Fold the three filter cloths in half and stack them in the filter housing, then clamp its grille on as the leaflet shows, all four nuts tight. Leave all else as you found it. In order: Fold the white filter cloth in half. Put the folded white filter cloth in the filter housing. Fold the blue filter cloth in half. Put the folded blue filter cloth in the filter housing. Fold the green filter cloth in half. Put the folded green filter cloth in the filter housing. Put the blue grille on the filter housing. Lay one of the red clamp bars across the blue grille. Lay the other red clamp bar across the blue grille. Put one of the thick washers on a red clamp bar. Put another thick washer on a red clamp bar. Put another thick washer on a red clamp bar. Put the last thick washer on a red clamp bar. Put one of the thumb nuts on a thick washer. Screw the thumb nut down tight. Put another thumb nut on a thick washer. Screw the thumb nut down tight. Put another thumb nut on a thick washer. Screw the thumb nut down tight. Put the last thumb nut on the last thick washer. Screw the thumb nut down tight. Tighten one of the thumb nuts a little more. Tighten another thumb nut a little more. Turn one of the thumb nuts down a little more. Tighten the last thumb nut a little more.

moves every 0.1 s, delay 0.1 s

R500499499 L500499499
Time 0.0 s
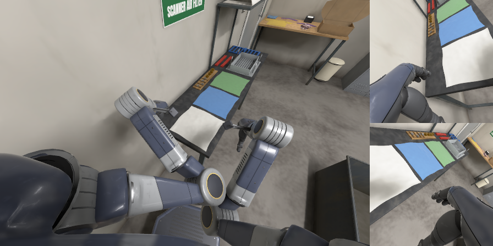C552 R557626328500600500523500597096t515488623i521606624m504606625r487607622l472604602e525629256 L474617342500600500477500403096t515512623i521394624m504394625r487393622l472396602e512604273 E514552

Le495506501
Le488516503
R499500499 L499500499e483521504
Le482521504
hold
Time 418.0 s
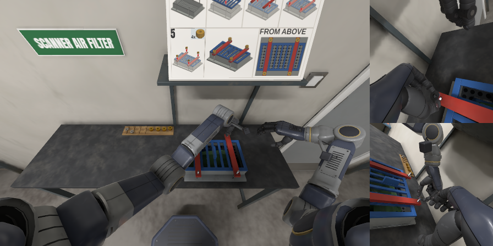C549 R592631338469593521424462552064t515507624i521586626m504587625r488587622l472589609e589627263 L558649361501600500430501428008t516470624i515439626m507455563r490458556l478458551e484611289 E500549

L498501499
L499502499
hold
L499501498
hold
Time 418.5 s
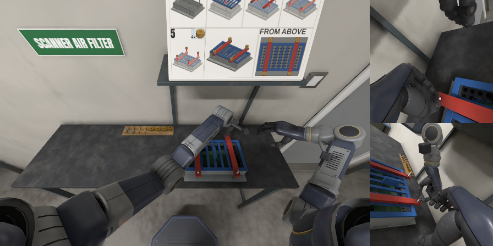C549 R592631338469593521424462552064t515507624i521586626m504587625r488587622l472589609e589627263 L558650361501600500430501428007t516470624i515439626m507455563r490458556l478458551e483611289 E500549

L499500499
L499500499
hold
hold
L499500499
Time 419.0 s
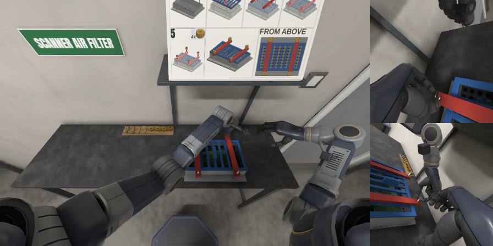C549 R592631338469593521424462552064t515507624i521586626m504587625r488587622l472589609e589627263 L558650361501600500430501428007t516470624i515439626m507455563r490458556l478458551e483611289 E500549

L499502499
L499503498
L499503498
L499503499
L499503499
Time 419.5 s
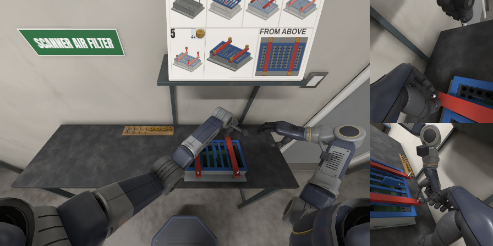C549 R592631338469593521424462552064t515507624i521586626m504587625r488587622l472589609e589627263 L558652361501600500430501428007t516470624i515439626m507455563r490458556l478458551e483611289 E500549

L499502499
hold
hold
Lt500492498i501508498r500499500
Lt500497499i500503499
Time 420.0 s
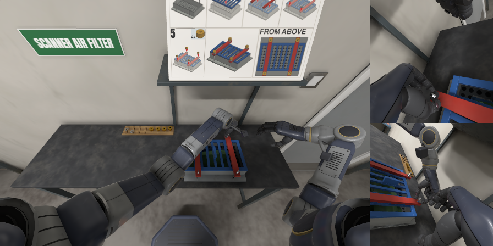C549 R592631338469593521424462552064t515507624i521586626m504587625r488587622l472589609e589627263 L558653361501600500430501428007t516470624i515439626m507455563r490458556l478458551e483611289 E500549

Lt500501500i500499500r500501500
Lt500502500i500498500r500501500
Lt501503500i500497500
Lt501504500i500496500
Lt500506500i500492500m500501505r500500503l501502502
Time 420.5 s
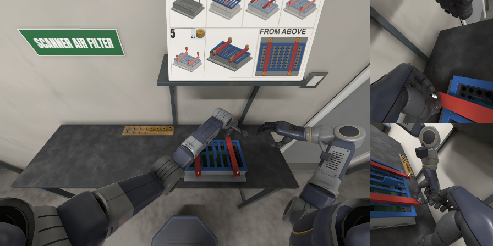C549 R592631338469593521424462552064t515507624i521586626m504587625r488587622l472589609e589627263 L558653361501600500430501428013t516474624i515436626m507455563r490458556l478458550e483611289 E500549

Lt499503500m500501504r500501503l501502505
Lm499500506r500501507l500501504
Lm499500506l500501506
Lm499500506r500500504
Lm500500502r500500502
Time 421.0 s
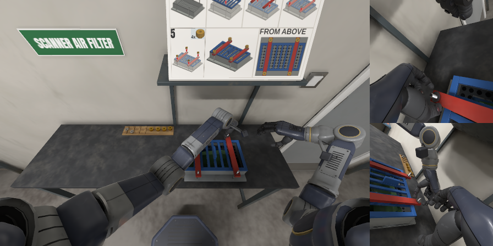C549 R592631338469593521424462552064t515507624i521586626m504587625r488587622l472589609e589627263 L558653361501600500430501428019t515477624i515429626m506456572r490460564l478461558e483611289 E500549

Lm500500502r500500502l500500502
Lm500500502
L498498498
L498491498
L499484499
L499479500
L496481499
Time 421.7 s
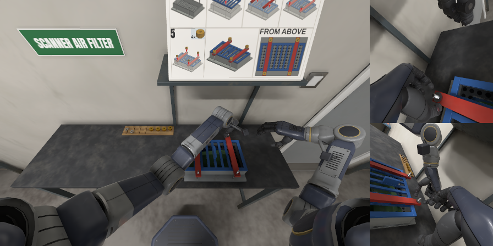C549 R592631338469593521424462552064t515507624i521586626m504587625r488587622l472589609e589627263 L558648361501600500430501428019t515477624i515429626m506457574r490460566l478461560e484610289 E500549

L480487500500494500500
L462494502500488500500
L453497503500485500500
L452497504500485501500
L452498504500485501500
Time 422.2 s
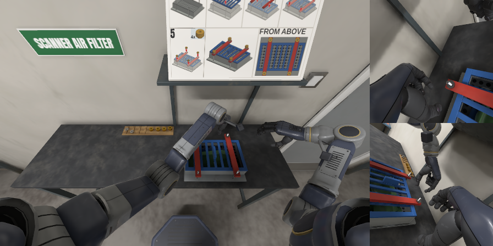C549 R592631338469593521424462552064t515507624i521586626m504587625r488587622l472589609e589627263 L545644362501600501441501419019t515477624i515429626m506457574r490460566l478461560e477617287 E500549

L453498504500485501500
L453497503499485500500
L453497503499485500500
L453497504500485501500
L453498504500485501500e492507493
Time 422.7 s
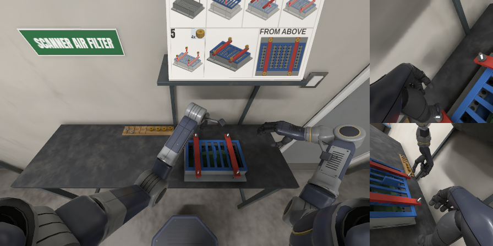C549 R592631338469593521424462552064t515507624i521586626m504587625r488587622l472589609e589627263 L517642364501600500469500405019t515477624i515429626m506457574r490460566l478461560e467626281 E500549

L452501504500484501500
L452504505500483501500
L451506506500483500500
L452506506500483500500
L452506506500483500500
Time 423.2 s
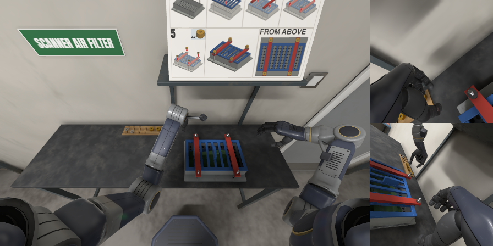C549 R592631338469593521424462552064t515507624i521586626m504587625r488587622l472589609e589627263 L494644367500600500496500400019t515477624i515429626m506457574r490460566l478461560e463629278 E500549

L451506506500483500500
L452506506500483501500
L452506506500483501500
L452506506500483500500
L451506506500483500500
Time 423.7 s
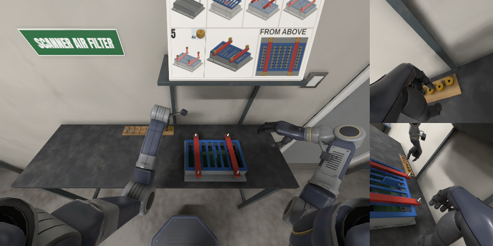C549 R592631338469593521424462552064t515507624i521586626m504587625r488587622l472589609e589627263 L468647370500600500528500404019t515477624i515429626m506457574r490460566l478461560e458631277 E500549

L451506506500484500500
L451505506500484500500
L452506506500483501500
L452506506500483501500
L452505506501483500500
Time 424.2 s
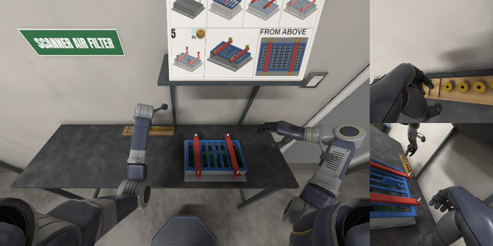C549 R592631338469593521424462552064t515507624i521586626m504587625r488587622l472589609e589627263 L442651374500600500557500418019t515477624i515429626m506457574r490460566l478461560e455630279 E500549

L454506505501484500500
L466510503500488500500
L479514502500493500500
L486515501500495501500
L487515501500495501500
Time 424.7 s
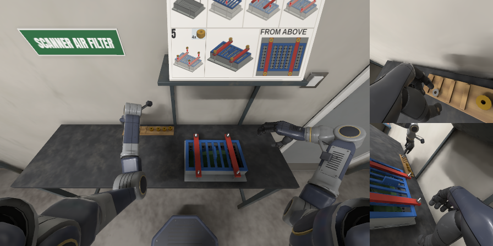C549 R592631338469593521424462552064t515507624i521586626m504587625r488587622l472589609e590627262 L421657377500600499576500435019t515477624i515429626m506457574r490460566l478461560e451627284 E500549

L486515501501496500500
L486516501501496500500
L486517500500495500500
L487514501500496500500
L492508500500498500500
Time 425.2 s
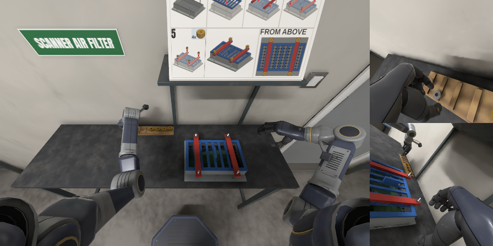C549 R592631338469593521424462552064t515507624i521586626m504587625r488587622l472589609e590627263 L414666378500600499581500442019t515477624i515429626m506457574r490460566l478461560e449627285 E500549

hold
L499500499
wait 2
L499501499
L499502499501499500500
L499503499
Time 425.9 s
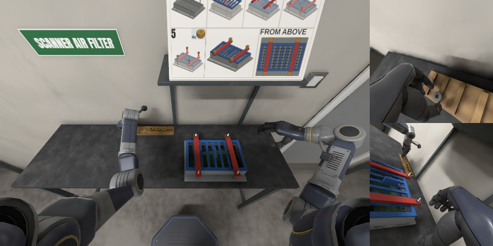C549 R592631338469593521424462552064t515507624i521586626m504587625r488587622l472589609e589627263 L412668378500600500582500442019t515477624i515429626m506457574r490460566l478461560e449627285 E500549

L500503499
L500503499
L499503499
L499503499
L499503499
